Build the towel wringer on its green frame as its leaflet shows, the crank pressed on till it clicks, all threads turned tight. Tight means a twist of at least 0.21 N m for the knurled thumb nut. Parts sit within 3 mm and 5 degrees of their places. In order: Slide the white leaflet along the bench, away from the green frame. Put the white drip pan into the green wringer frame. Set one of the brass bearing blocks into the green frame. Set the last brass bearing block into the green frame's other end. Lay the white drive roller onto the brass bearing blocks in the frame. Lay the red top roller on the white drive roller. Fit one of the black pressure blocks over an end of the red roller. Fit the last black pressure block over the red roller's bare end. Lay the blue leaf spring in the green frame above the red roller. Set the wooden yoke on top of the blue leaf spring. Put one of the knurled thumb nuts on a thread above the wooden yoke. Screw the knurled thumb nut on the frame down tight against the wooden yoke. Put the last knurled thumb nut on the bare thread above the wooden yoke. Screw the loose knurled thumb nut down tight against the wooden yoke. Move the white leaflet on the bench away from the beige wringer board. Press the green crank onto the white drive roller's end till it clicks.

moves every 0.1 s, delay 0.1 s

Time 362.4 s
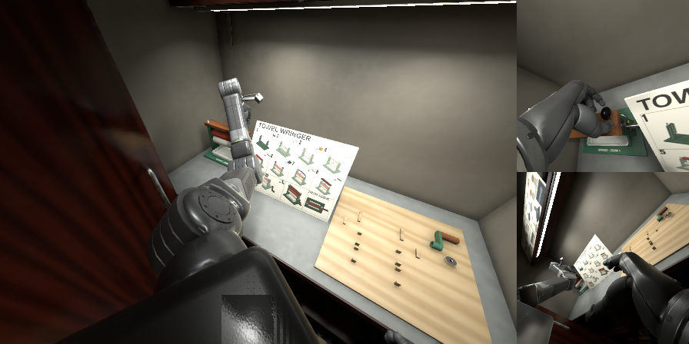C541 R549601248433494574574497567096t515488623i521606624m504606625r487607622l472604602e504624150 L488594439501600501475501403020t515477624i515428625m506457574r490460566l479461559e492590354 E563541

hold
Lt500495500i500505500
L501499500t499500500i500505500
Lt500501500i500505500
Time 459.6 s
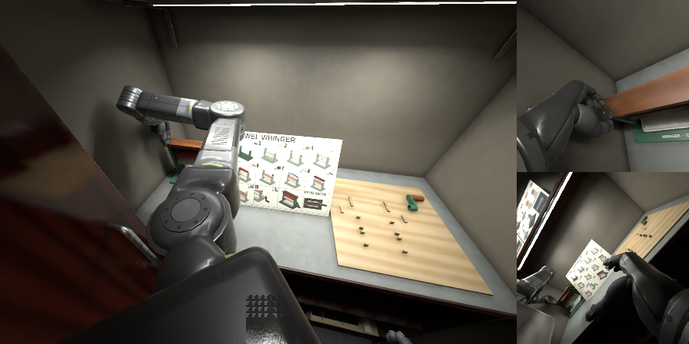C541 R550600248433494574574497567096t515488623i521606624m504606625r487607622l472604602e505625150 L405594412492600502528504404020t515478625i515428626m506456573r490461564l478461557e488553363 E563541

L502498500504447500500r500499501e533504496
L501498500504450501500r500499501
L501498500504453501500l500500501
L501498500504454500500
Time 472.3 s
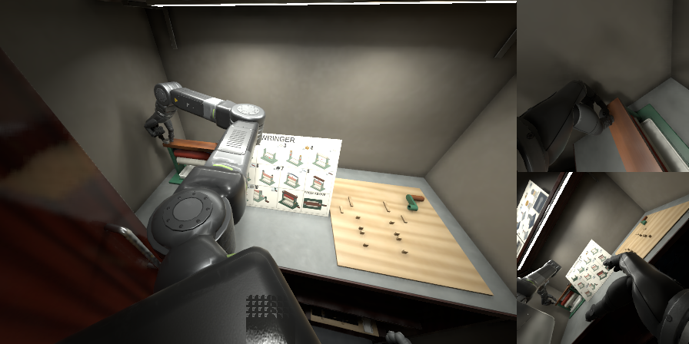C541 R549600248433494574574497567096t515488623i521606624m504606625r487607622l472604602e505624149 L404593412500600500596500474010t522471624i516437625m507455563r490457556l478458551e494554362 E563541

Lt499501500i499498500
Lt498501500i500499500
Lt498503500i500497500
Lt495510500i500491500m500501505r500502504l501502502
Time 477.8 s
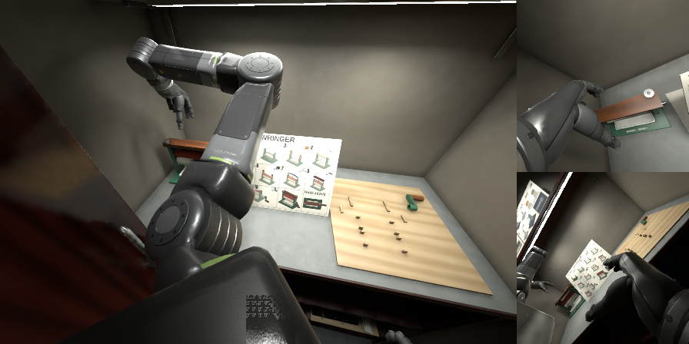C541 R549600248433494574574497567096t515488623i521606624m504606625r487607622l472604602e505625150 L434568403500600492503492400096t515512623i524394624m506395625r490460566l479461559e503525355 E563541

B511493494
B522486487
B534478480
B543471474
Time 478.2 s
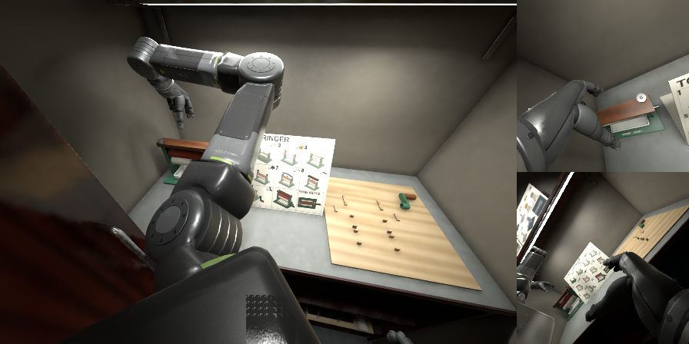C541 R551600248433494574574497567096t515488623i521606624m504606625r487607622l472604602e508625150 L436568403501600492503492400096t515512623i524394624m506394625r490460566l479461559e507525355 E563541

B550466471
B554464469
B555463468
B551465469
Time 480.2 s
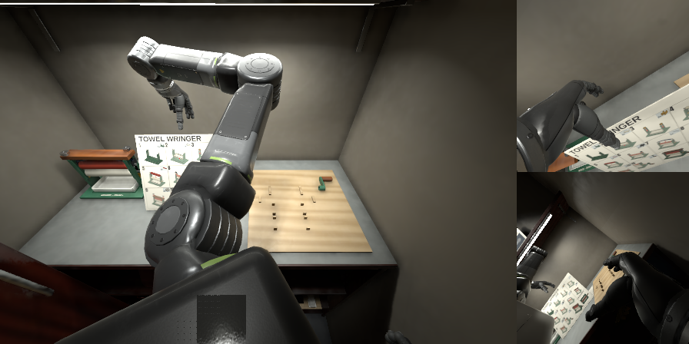C541 R549600248433494574574497567096t515488623i521606624m504606625r487607622l472604602e505625150 L435569403500599485502485401093t515508624i524403625m506398625r490460566l479461559e503526356 E563541

R503500500 L505508498481500499500t500487500i500513500m500512500
L505509498480500499500t500488500i500513500m500512500
L505510497480500499500t500487500i500512500m500512500
L504515493485500500500t500487500i500512500m500512500
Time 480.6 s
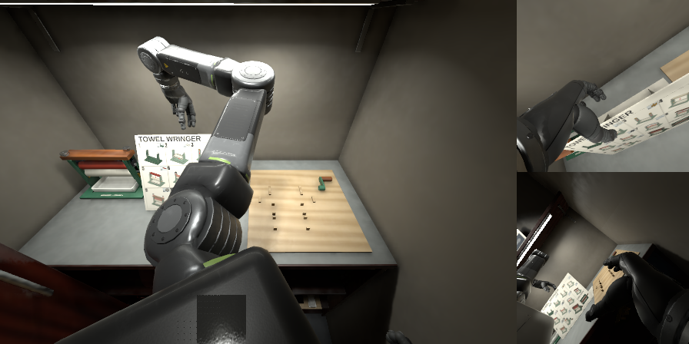C541 R549600248433494574574497567096t515488623i521606624m504606625r487607622l472604602e505625150 L436573401501591459502459409061t515492624i524419625m506414625r490460566l479461559e498531358 E563541

L504520489491499500500t500488500i500512500m500512500
L503522486496499500500t500490500i500505500m500512500
L503520487t500491500i500504500m500505500
L502512492t500498500m500505500
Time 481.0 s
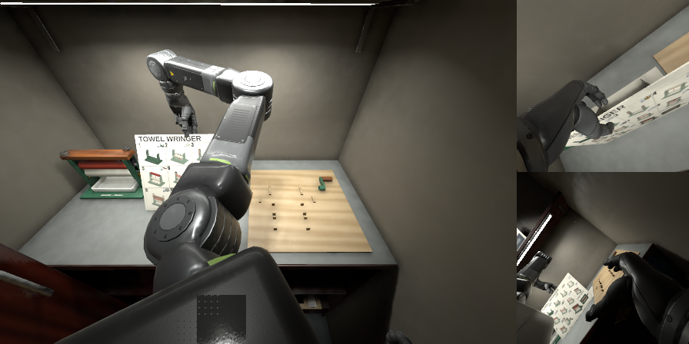C541 R550600248433494574574497567096t515488623i521606624m504606625r487607622l472604602e505625150 L437581396501587451503451413036t515479624i524429625m506428625r490460566l479461559e499535359 E563541

L502504497t500497500m500503500
Lt500498499i500502499m500503499
Lt501489498i499506499m500506498r500500498l500500498
Lt500499500i500501500m500501500r499500500l500500501
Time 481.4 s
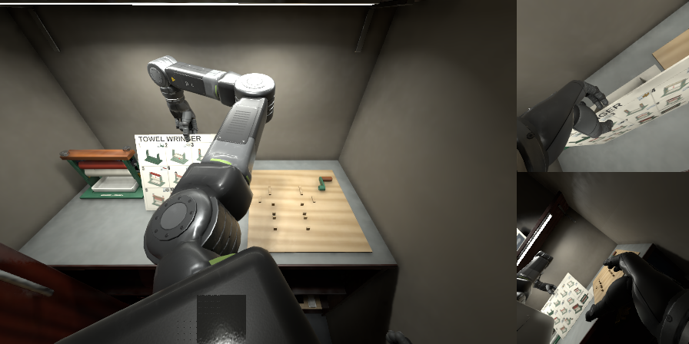C541 R549600248433494574574497567096t515488623i521606624m504606625r487607622l472604602e505625150 L437583395501587452502451413027t515474624i523432625m506431625r491460566l479461559e500535359 E563541

Lt500491498i500503499m500504499r500500499l500500499
Lt499501501i501501501m500502501r500500501l500500501
Lt499499501i500502501m500504501
Lt500500501i500502501m500503501
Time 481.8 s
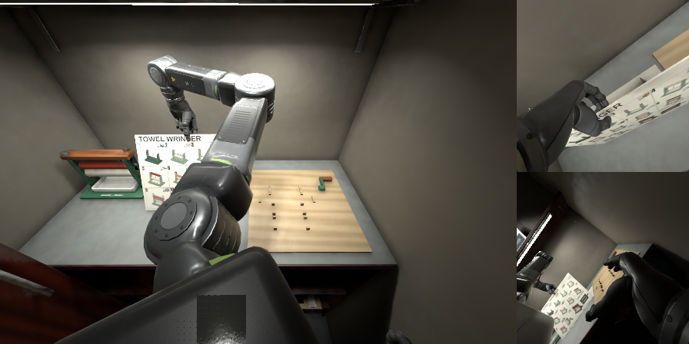C541 R549600248433494574574497567096t515488623i521606624m504606625r487607622l472604602e505625150 L437582395501587452502452413021t515471624i524435625m506435625r490460566l479461559e500535359 E563541

Lt500497500i500505500m500505500
Lt500496500i500506500m500505500
Li500505500m500505500
Lt500497500i500506500m500505500
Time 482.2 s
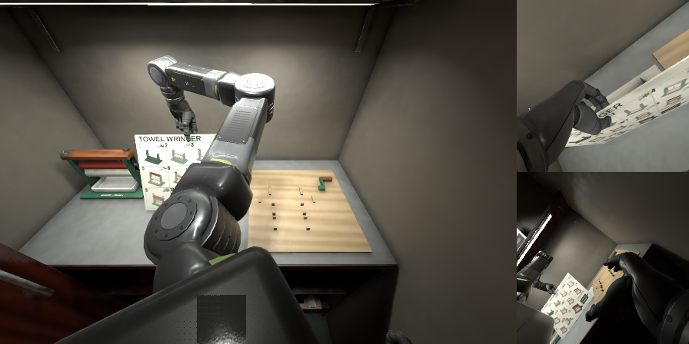C541 R549600248433494574574497567096t515488623i521606624m504606625r487607622l472604602e505625150 L437582395501587452502452413012t515468624i524441626m506441625r490460566l479461559e500535359 E563541

Lt500496500i500506500m500505500
Lt500496500i500506500m500505500
Lt500496500i500506500m500505500
Lt500496501m500504500
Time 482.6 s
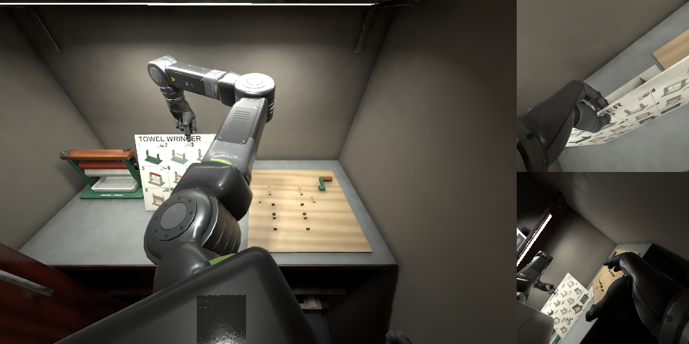C541 R549600248433494574574497567096t515488623i521606624m504606625r487607622l472604602e505625150 L437582395501587452502452413002t515463624i524447626m506446626r490460566l479461559e500535359 E563541

Lt500496500i500501499m500500499
Lt501489496i498508497m500506497r500500499l500500499
L501495496t503475488i496514494m499512493r500500497l500500498
L501489490t505463479i494519490m498518489l501500497
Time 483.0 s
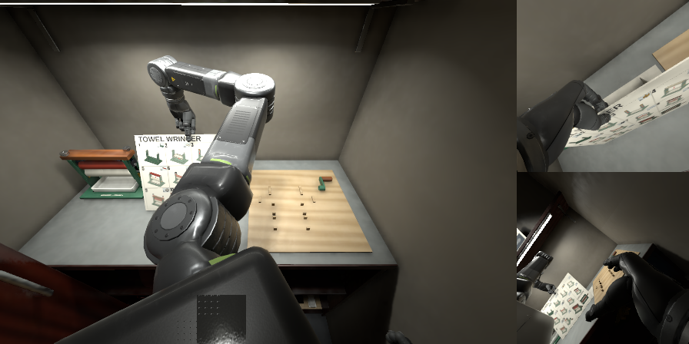C541 R549600248433494574574497567096t515488623i521606624m504606625r487607622l472604602e505625150 L437582395501587451502451413000t515463625i524450625m506449625r490460565l479461558e500535359 E563541

L501483485t505462479i495517491m498515491r500500497
L501480481t505462479i494518491m498516491r500500497l501499498
L501481481r500500497l500500498
L501485482i494519491r500500497l500500498
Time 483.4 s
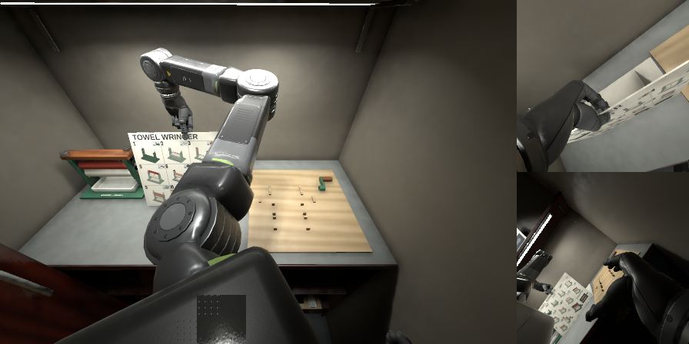C541 R550600248433494574574497567096t515488623i521606624m504606625r487607622l472604602e505625150 L436576388501588452502452412000t515462624i524450626m507450624r490460561l479460555e502533358 E563541

L501490487r500500497l500500498
hold
L501497499r500499498l500499498
L501498500499501500500
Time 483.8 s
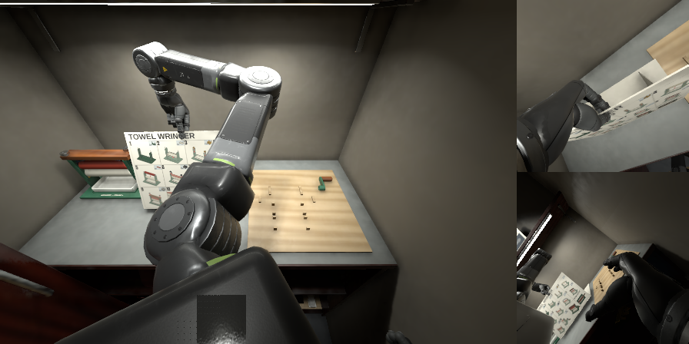C541 R549600248433494574574497567096t515488623i521606624m504606625r487607622l472604602e505625150 L436574385501588452502452412000t515462624i525451625m507450625r491460559l479460553e502532358 E563541

hold
Lt506461478r499499498l500499499
L502498497
L502498484
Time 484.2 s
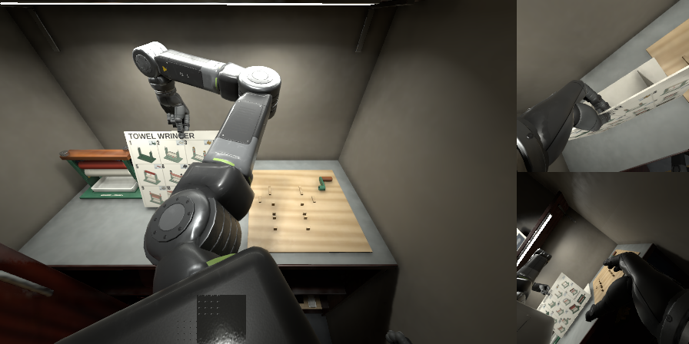C541 R550600248433494574574497567096t515488623i521606624m504606625r487607622l472604602e505625150 L436574385501587451502451413000t515462624i525451625m507450625r490459557l478459552e502532358 E563541

L501498469r500498499l500499499e508495496
L501498457
L501497452
L501497450
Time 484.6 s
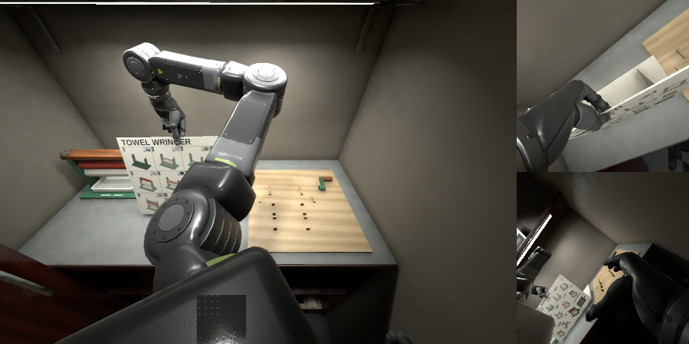C541 R549600248433494574574497567096t515488623i521606624m504606625r487607622l472604602e505625150 L436574370501588452502452412000t515462624i525451625m507450625r490457556l478458551e506530356 E563541

L500498450
L498499451
L494498453
L483498457
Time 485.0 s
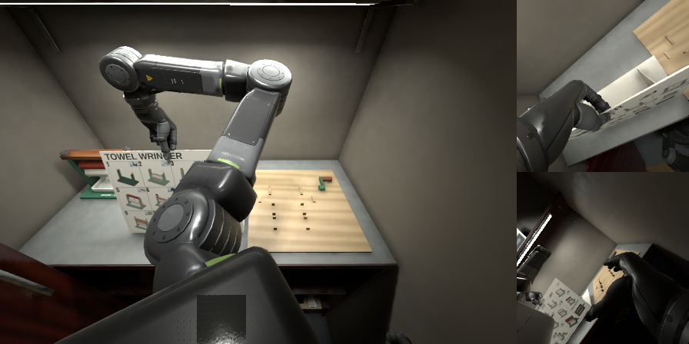C541 R549600248433494574574497567096t515488623i521606624m504606625r487607622l472604602e505625150 L434574351501588452502452412000t515462624i525451625m507450625r490457556l478458551e506528355 E563541

L472498465
L461499477
L455499488
L452498496
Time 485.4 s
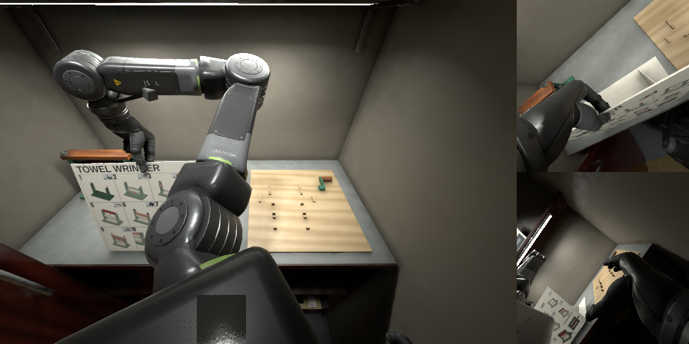C541 R549600248433494574574497567096t515488623i521606624m504606625r487607622l472604602e505625150 L420574341501588452502452412000t515462624i525451625m507450625r490457556l478458551e490526359 E563541

L453498498
L454498499
L454498499
L453498499e450509495
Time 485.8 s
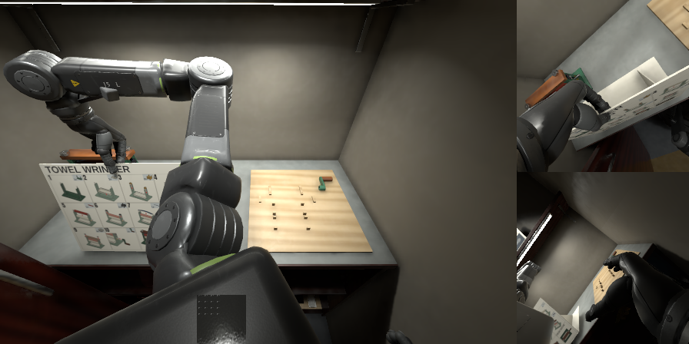C541 R550600248433494574574497567096t515488623i521606624m504606625r487607622l472604602e506625150 L400574341501587451502451413000t515462624i525451625m507450625r490457556l478458551e470529359 E563541

L452498499e451506491
L457502500e456505489
L464506501t507461477e463513491
L480510506
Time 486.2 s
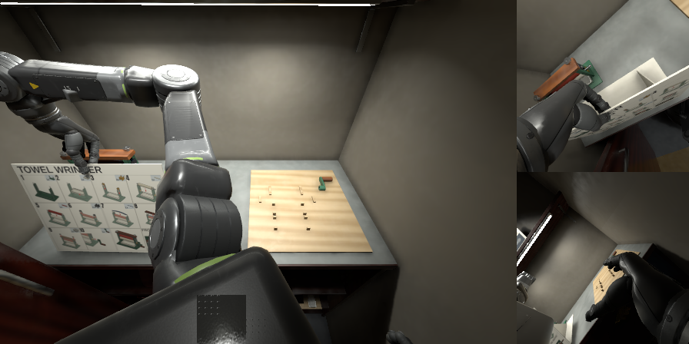C541 R550600248432494574574497567096t515488623i521606624m504606625r487607622l472604602e506625150 L383575341502587451501451413000t515462624i525451625m507450625r490457556l478458551e453532356 E563541

L493512511
L502510516
L503508516
L503507516
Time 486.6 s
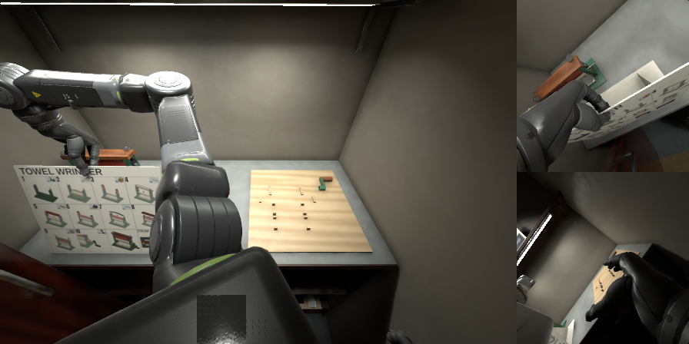C541 R550600248433494574574497567096t515488623i521606624m504606625r487607622l472604602e506625150 L380580347501587451502451413000t516462624i525450626m507450625r490457556l478458551e452533356 E563541

L502507514
L502504509
hold
L502499499
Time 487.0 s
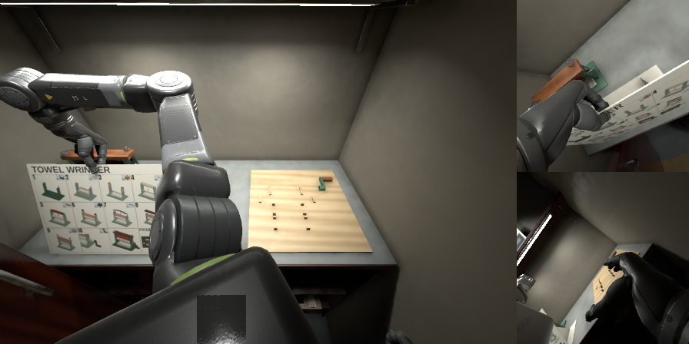C541 R550600248433494574574497567096t515488623i521606624m504606625r487607622l472604602e506625150 L380583351501587451502451413000t516461624i525450626m507450625r490457556l478458551e453533356 E563541

hold
hold
hold
Lt505470486i494514494m498512494
Lt501489496i498505498m499504498
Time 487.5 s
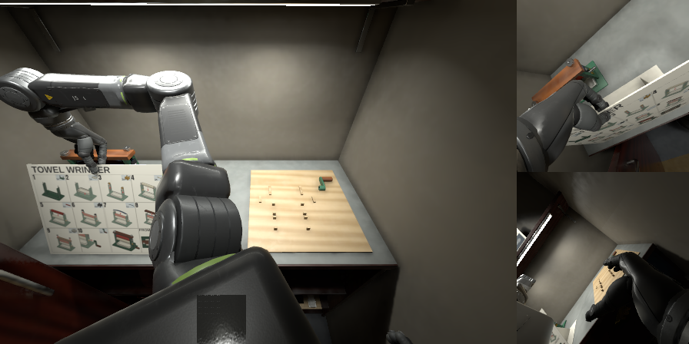C541 R550600248433494574574497567096t515488623i521606624m504606625r487607622l472604602e506625150 L380583351501587451502451413000t516462624i526450626m507450625r490457556l478458551e453533356 E563541

Lt500501500i499500500m499500500
Li499499501m499499500
Lt500501500i500497501m500498500
Lt500501499i500497500m500497499
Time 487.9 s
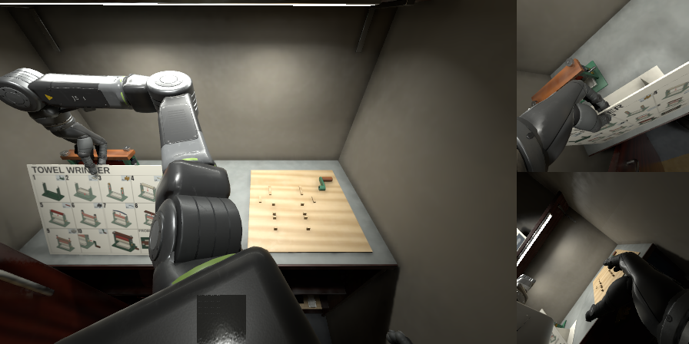C541 R550600248433494574574497567096t515488623i521606624m504606625r487607622l472604602e506625150 L380583350501587451502451413001t516465624i526448626m507448625r490457556l478458551e453533356 E563541

Lt500504499i500494499m500493499r500501501l500501501
L502499500t499510500i500487500m500488500r500501502l501502504
Lt499512500i499484499m500486500r500502506l500501503
Lt500507501m500490501r500501504l501502505
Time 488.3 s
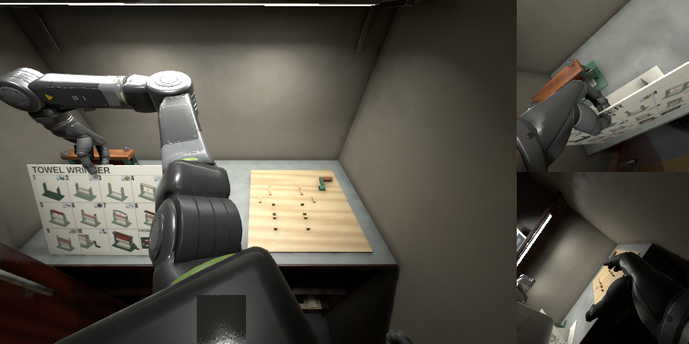C541 R550600248433494574574497567096t515488623i521606624m504606625r487607622l472604602e506625150 L380583351501587451502451413021t515473624i525437626m507436625r490458558l478459554e453533356 E563541

Lt500502500r500503504l500501503
Lr500502503l500500503
L502497500t500499500r500501503l500500502
L502489505r500500502
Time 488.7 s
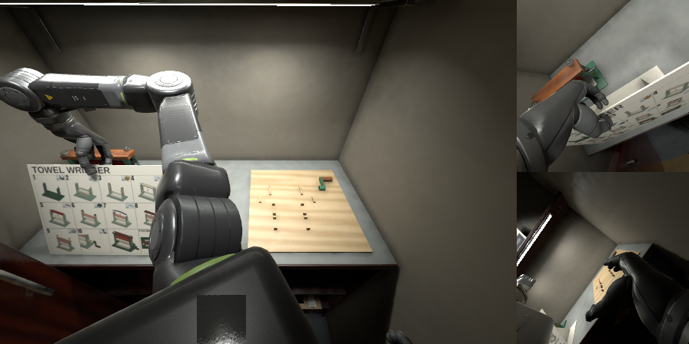C541 R550600248433494574574497567096t515488623i521606624m504606625r487607622l472604602e506625150 L380582351501587451502451413029t515475624i524431625m507431625r490461563l478460557e453533356 E563541

L502480510r500500502l500500501
L501476512r500499502l501500501
L502479510
L502487506
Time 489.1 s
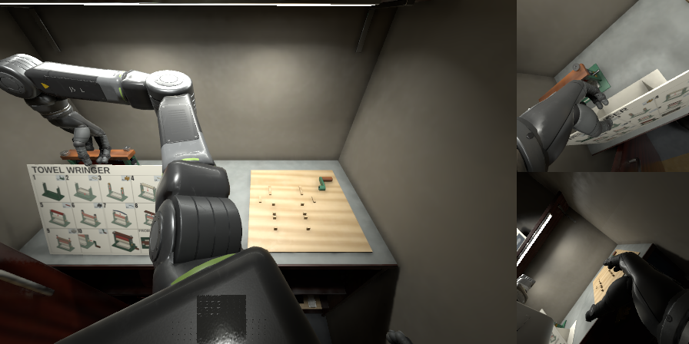C541 R550600248433494574574497567096t515488623i521606624m504606625r487607622l472604602e506625150 L380575355501587451502451413028t515475624i524431625m507431625r490460566l479460559e452533356 E563541

Lm499500500l500501501
hold
hold
L511498512498502499500
L521498525496504498500
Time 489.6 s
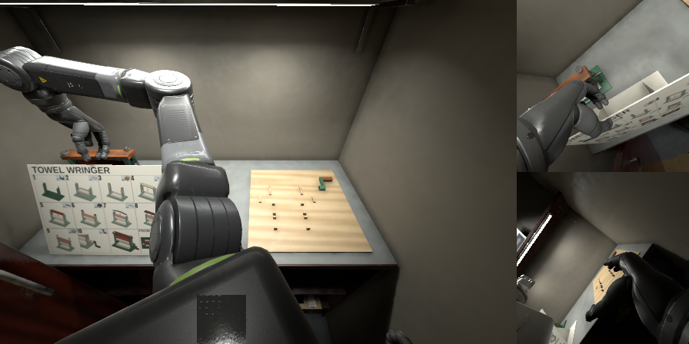C541 R550600248433494574574497567096t515488623i521606624m504606625r487607622l472604602e506625150 L380574356501587451502451413028t515475624i524431625m506431625r490460566l479461560e452533356 E563541

L531496538494507497500
L536497543493508497500
L540500544493509498500
L543503540494509498500
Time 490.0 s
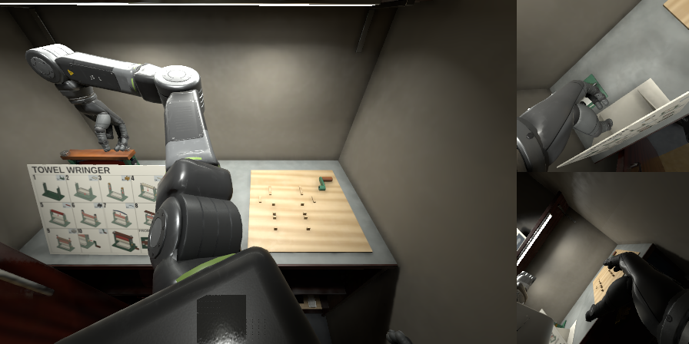C541 R550600248433494574574497567096t515488623i521606624m504606625r487607622l472604602e506625150 L392573370499582443491444418028t515475624i524431625m506431625r490460566l479461560e461531358 E563541

L546507536496509499500
L548509532498509500500e533495504
L550512529499510501500e538496503
L552514526500510501500e539497502
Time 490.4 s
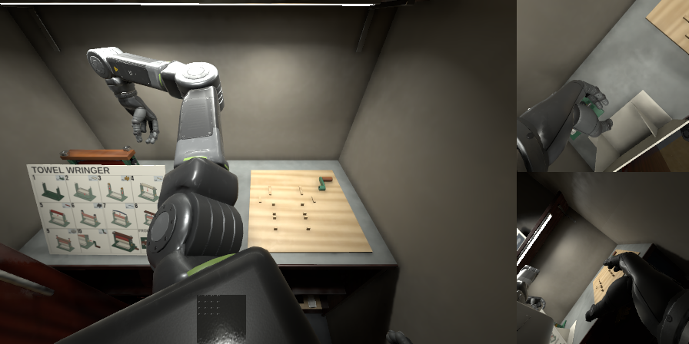C541 R550600248433494574574497567096t515488623i521606624m504606625r487607622l472604602e505625150 L409576384492579439481439423028t515475624i524431625m506431625r490460566l479461560e475529360 E563541

L552516524501509502500
L552517522501509502500
L553517520501510501500
L553517517501511500500
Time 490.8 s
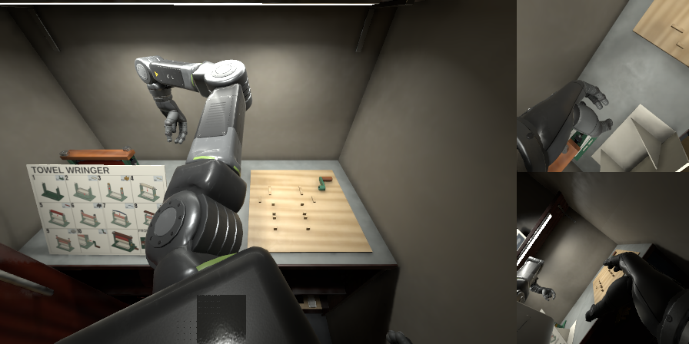C541 R550600248433494574574497567096t515488623i521606624m504606625r487607622l472604602e505625150 L429583394482579441472439426028t515475624i524431625m506431625r490460566l479461560e491530359 E563541

L554517514502511498500
L555518511503511497500
L556518507503511496500e534499490
L556517503503512495500e532498489
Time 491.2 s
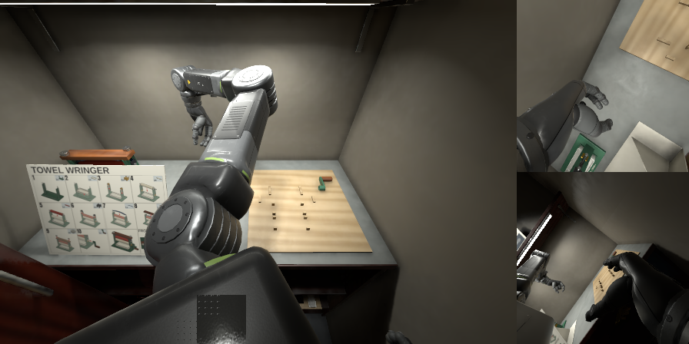C541 R549600248433494574574497567096t515488623i521606624m504606625r487607622l472604602e505625150 L450591399476581446460441430028t515475624i524431625m506431625r490460566l479461560e506531356 E563541

L556516500503513493500e530496487
L555517497503513492500e528498487
L555518495503513492500e526496486
L555518494503513492500
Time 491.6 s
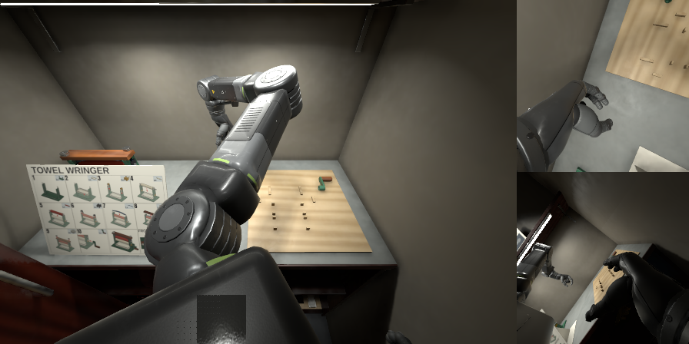C541 R549600248433494574574497567096t515488623i521606624m504606625r487607622l472604602e505625150 L471599399474585454443448436028t515475624i524431625m506431625r490460566l479461560e517530351 E563541

L555517494503513491500
L555517494503513491500
L555517494503513491500
L555517493503513492500
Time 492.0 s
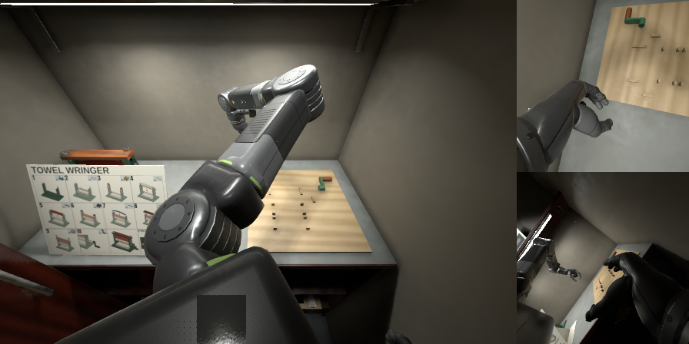C541 R549600248433494574574497567096t515488623i521606624m504606625r487607622l472604602e504625150 L492606397477589462427458447028t515475624i524431625m506431625r490460566l479461560e526530345 E563541

L556516493503514491500e516500488
L555515494503514492500e514501489
L555514495503514492500e513503490
L555514494502514493500e514507490
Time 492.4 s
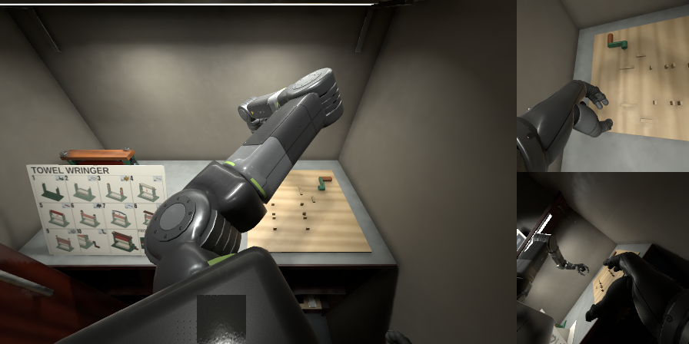C541 R549600248433494574574497567096t515488623i521606624m504606625r487607622l472604602e504625150 L514613395480593469414469461028t515475624i524431625m506431625r490460566l479461560e533531340 E563541

L555512494502514493500e513507491
L556512494502514493500e513510491
L557511494502514494500e512511492
L557510493502515495500e511512493
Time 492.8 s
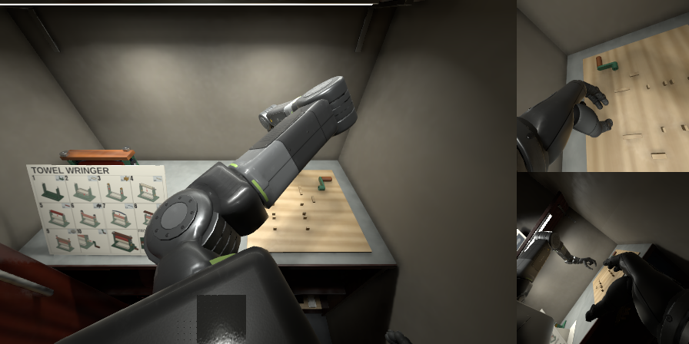C541 R549600248433494574574497567096t515488623i521606624m504606625r487607622l472604602e504625150 L536619393484596475405478478028t515475624i524431625m506431625r490460566l479461560e538535337 E563541

L557508494502515495500e509512494
L557508494502515495500e508515496
L556508494502514495500e507518498
L554507494501514495500e504519499
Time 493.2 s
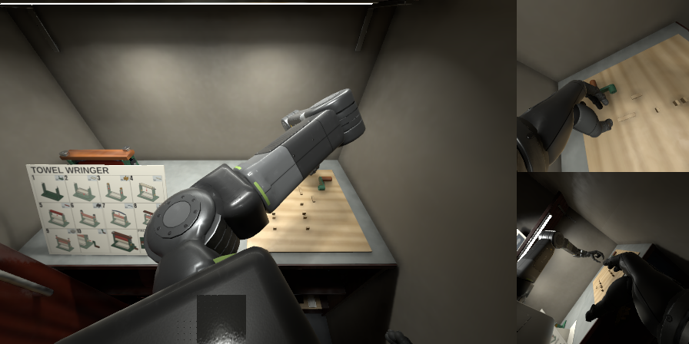C541 R549600248433494574574497567096t515488623i521606624m504606625r487607622l472604602e504625150 L559622391485597481401484498028t515475624i524431625m506431625r490460566l479461560e541540335 E563541

L544506495501512496500e501518503
L533504496501509497500
L517502498
hold
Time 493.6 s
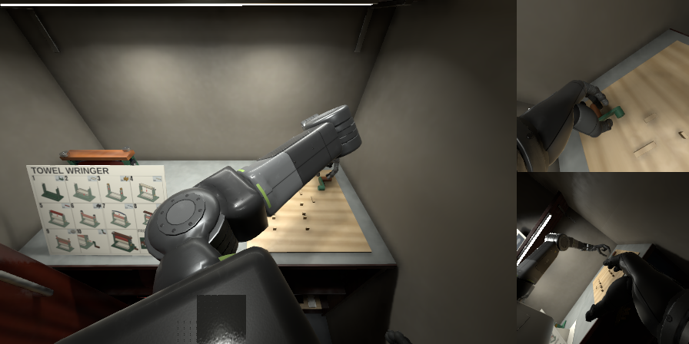C541 R549601248433494574574497567096t515488623i521606624m504606625r487607622l472604602e504625150 L575625389487598484401489513028t515475624i524431625m506431625r490460566l479461560e541547335 E563541

hold
L500498499500500499500
hold
L500504500
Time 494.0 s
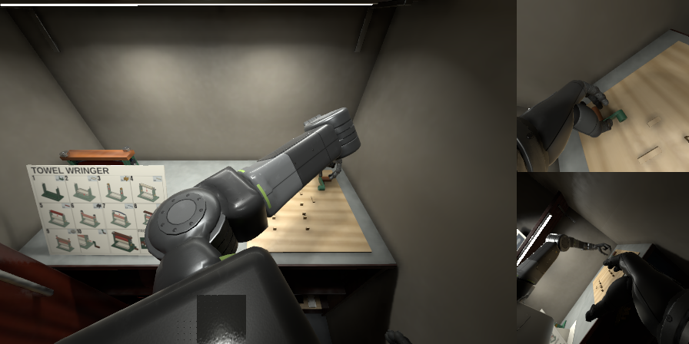C541 R549601248433494574574497567096t515488623i521606624m504606625r487607622l472604602e504625150 L575625389488598484401490513028t515475624i524431625m506431625r490460566l479461560e541547335 E563541

L499514500501499500500
L499523500
L500525499
L500523500
